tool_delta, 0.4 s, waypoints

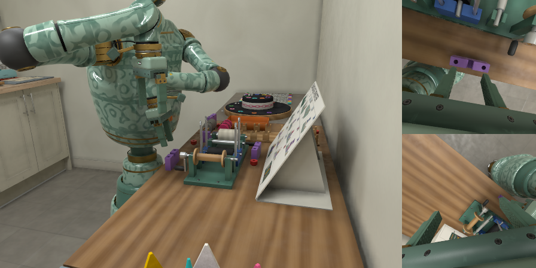R -132 164 785, 0 100 0, -54 0 84, 110. L -125 333 993, 20 98 -5, -25 0 -97, 47. Base. Camera 424, -1 30 95, 100 3 0

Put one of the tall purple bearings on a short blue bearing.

R500500500 L501500499500500500554 B500500500
